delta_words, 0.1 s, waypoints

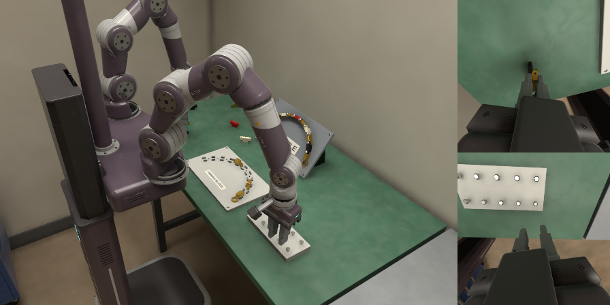R 137 801 727, 0 100 0, 70 0 -72, 26. L -175 820 1357, -2 100 1, 0 1 -100, 10. Base. Camera 1753, 0 59 81, 100 -1 0

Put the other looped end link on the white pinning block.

R right 0 tipaway 0 L right 33 near 58 ccw 7 tipright 1 close 10 B500500499
